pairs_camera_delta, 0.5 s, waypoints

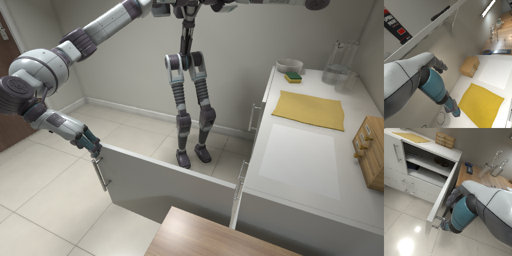R -359 66 707, 12 66 74, 91 22 -34, 53, tips 21 22 153, 30 94 154, 6 96 154. L 482 -510 714, 10 89 45, -49 -35 80, 119, tips 22 14 152, 30 -130 154, 6 -130 154. Camera 1333, -2 -81 -58

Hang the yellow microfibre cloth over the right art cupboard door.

R: position x=+38 y=-76 z=-47 rotation rx=-0.6 ry=+0.1 rz=+0.0 grip=+18 thumb thumb_x=+0 thumb_y=-10 thumb_z=+0 index index_x=+0 index_y=+9 index_z=+0 middle middle_x=+0 middle_y=+8 middle_z=+0 | L: position x=+0 y=+0 z=+0 rotation rx=+0.1 ry=+0.1 rz=+0.0
